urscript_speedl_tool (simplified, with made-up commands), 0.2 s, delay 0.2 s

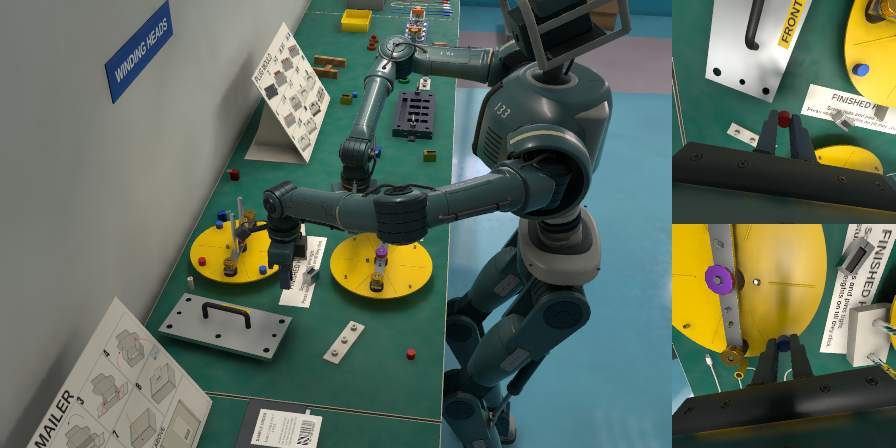R 46 1045 1372, 1 100 0, -99 1 -14, 17. L -106 1015 1147, 0 100 -1, 15 1 99, 16. Base. Camera 1135, 0 60 80, 100 0 0

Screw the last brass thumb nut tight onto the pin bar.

right: speedl(in_tool([-0.059, -0.004, 0.060, -0.04, 0.00, 0.00]), a=5)
right: rq_move(255)
left: speedl(in_tool([0.000, 0.000, 0.000, 0.00, 0.00, 0.00]), a=5)
left: rq_move(255)
set_base([0.000, 0.000, 0.00])
